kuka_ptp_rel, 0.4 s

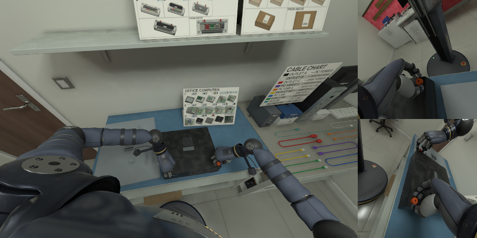R joints 32 31 -53 87 78 -71 -71, 438 -90 109, 1 0 -100, -25 97 0, 22, tips 14 28 124, 23 65 125, 6 65 125, -10 40 61, -21 40 54. L joints 33 54 -73 109 88 -64 -85, 287 173 107, -1 1 -100, 60 80 0, 23, tips 15 -28 124, 24 -66 125, 6 -66 125, -10 -40 62, -22 -40 55. Torso joints 880. Base. Camera 122 29 788, 60 24 -76, 37 -93 0

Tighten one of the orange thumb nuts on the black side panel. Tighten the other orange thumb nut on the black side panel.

R: PTP_REL {A1 0.45, A2 -0.55, A3 -0.22, A4 -0.76, A5 0.21, A6 -0.92, A7 -1.07}
R: GRIP(23.5)
R: SET_thumb({thumb_x 1.1, thumb_y -0.8, thumb_z 0.0})
R: SET_ring({ring_x 0.1, ring_y -0.4, ring_z 1.3})
R: SET_little({little_x -0.5, little_y -0.2, little_z 3.3})
L: PTP_REL {A1 -0.24, A2 0.32, A3 0.20, A4 0.08, A5 0.11, A6 0.58, A7 0.35}
L: GRIP(23.0)
L: SET_ring({ring_x 0.0, ring_y -0.1, ring_z 1.4})
L: SET_little({little_x 0.7, little_y 0.4, little_z 2.1})
